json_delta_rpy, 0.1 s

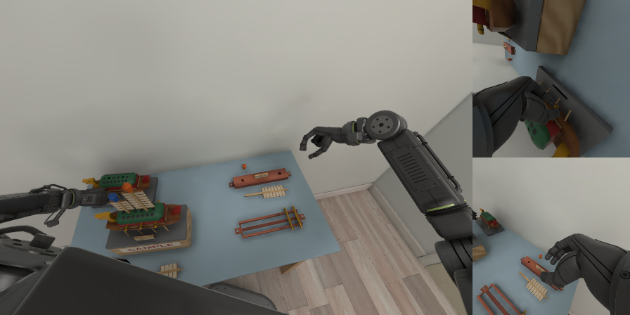R 550 -98 327, -32 38 -87, 77 64 0, 22, tips 13 22 104, 20 57 106, 5 57 105, -8 33 56, -18 33 50. L 325 616 83, 44 42 -79, -33 90 30, 0, tips 13 -33 104, 13 -49 105, 6 -38 52, -8 -35 47, -18 -34 43. Base. Head 15 52. Camera 126 21 787, 59 15 -79, 25 -97 0

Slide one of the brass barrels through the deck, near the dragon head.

{"left": {"position": {"x": 2.1, "y": 0.9, "z": 0.3}}}
